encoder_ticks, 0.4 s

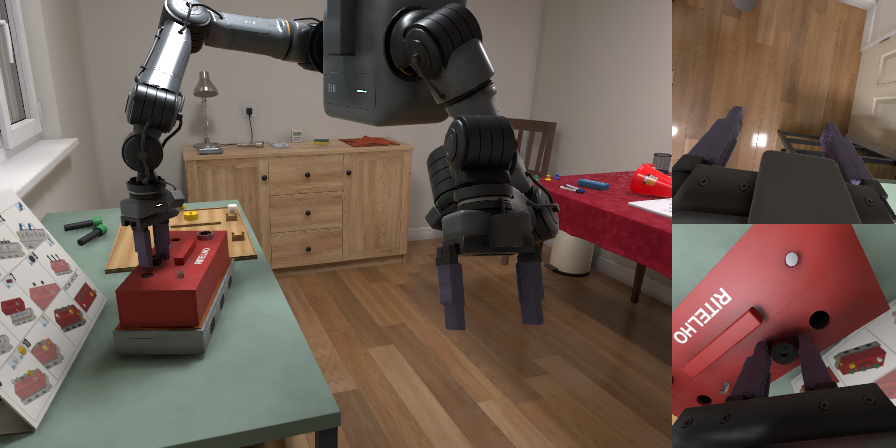R joints 101 -2 -130 78 -52 18 -134, 514 -7 144, 0 0 -100, 81 59 0, 35. L joints -25 17 41 134 47 -107 9, 221 595 227, 16 41 -90, 98 -19 9, 94. Torso joints 578. Base. Camera 634 980 511, -45 -84 -31, -88 47 1
3192,2029,568,2936,1455,2253,521,35,1758,2246,2511,3572,2577,829,2147,94,578,0,0,2048

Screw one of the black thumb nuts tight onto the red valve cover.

3193,2028,567,2937,1456,2253,520,24,1758,2246,2511,3572,2577,828,2147,94,578,0,0,2048
